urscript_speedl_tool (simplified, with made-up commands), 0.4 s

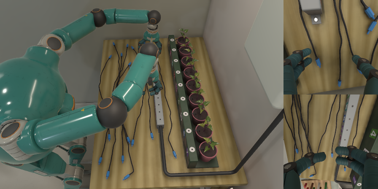R 19 834 662, -2 100 -5, 98 3 21, 18, tips 0 -18 129, 12 17 131, -12 17 131. L 41 954 1081, -8 100 2, -99 -8 11, 91, tips 0 57 146, 12 -51 147, -12 -51 147. Base. Camera 1009, 0 78 62, 100 1 0

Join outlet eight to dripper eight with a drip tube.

right: speedl(in_tool([0.000, 0.000, 0.000, 0.00, 0.00, 0.00]), a=5)
right: rq_move(219)
right: set_thumb([0.000, 0.000, 0.000])
right: set_index([0.000, 0.000, 0.000])
right: set_middle([0.000, 0.000, 0.000])
left: speedl(in_tool([-0.081, -0.065, -0.007, 0.10, -0.09, 0.61]), a=5)
left: rq_move(133)
left: set_thumb([0.000, -0.028, -0.003])
left: set_index([0.000, 0.041, -0.040])
left: set_middle([0.000, 0.043, -0.040])
set_base([0.000, 0.000, 0.000])
